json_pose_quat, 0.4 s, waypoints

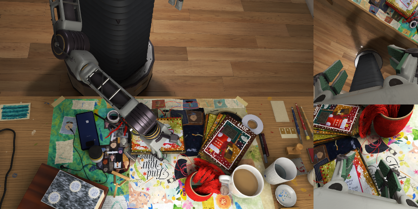R 778 -446 52, 43 25 -86, 8 -97 -25, 66. L 500 -91 344, 0 0 -100, 0 -100 0, 112. Camera 890 -808 1028, -24 42 -88, 75 66 11
{"right": {"position": [0.778, -0.446, 0.052], "rotation": [0.129, -0.965, -0.009, -0.226], "gripper": 0.066}, "left": {"position": [0.500, -0.091, 0.344], "rotation": [0.001, -1.000, 0.000, 0.001], "gripper": 0.112}}

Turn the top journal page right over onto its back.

{"right": {"position": [0.770, -0.438, 0.045], "rotation": [0.129, -0.965, -0.009, -0.227]}, "left": {"position": [0.500, -0.090, 0.344], "rotation": [0.000, -1.000, 0.000, 0.001]}}
